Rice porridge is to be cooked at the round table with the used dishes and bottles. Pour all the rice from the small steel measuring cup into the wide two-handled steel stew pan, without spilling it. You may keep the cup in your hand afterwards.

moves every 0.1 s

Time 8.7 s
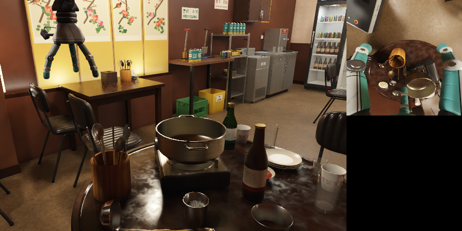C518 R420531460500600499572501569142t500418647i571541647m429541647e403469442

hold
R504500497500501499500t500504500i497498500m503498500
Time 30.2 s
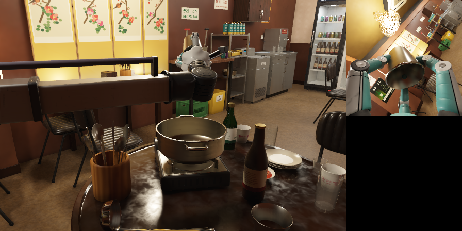C518 R516515478495472596500596528054t500461646i527518645m472517645e496532410

R499516500492506491500
R499520501490507489500
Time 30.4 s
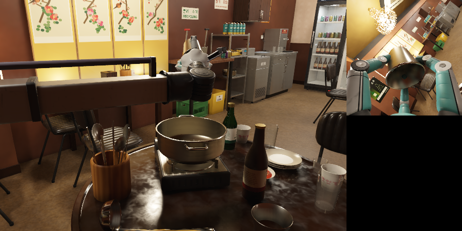C518 R516519478498478597507597522054t500461646i527518645m472517645e495532409

R499523501488507488500
R500524501487507488500
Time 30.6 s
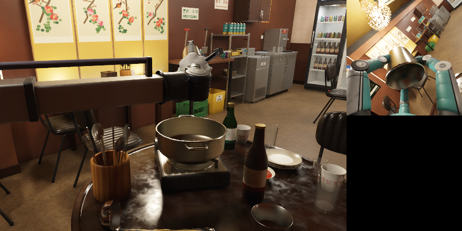C518 R516524479501486599517598513054t500461646i527518645m472517645e492532409

R500524500487507487500
R499524500487506487500
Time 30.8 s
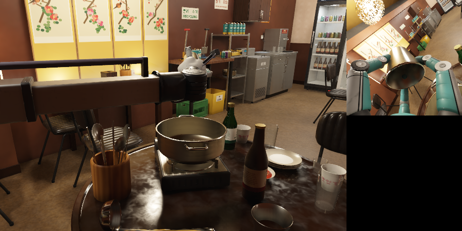C518 R517529479506495600527596503054t500461646i527518645m472517645e490532408

R499523501487506487500
R500523501487506487500
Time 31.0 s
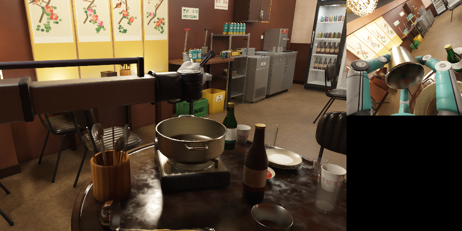C518 R517534479510503599536593493054t500461646i527518645m472517645e487532408

R500522501487505487500
R499522500487504487500
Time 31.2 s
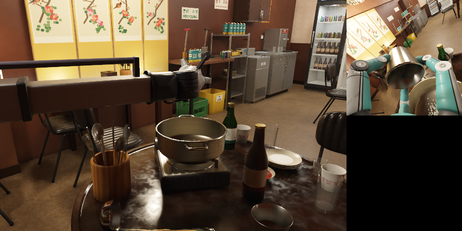C518 R517539479515512598545588483054t500461646i527518645m472517645e485532409

R499521500486504486500
R500520500486504486500
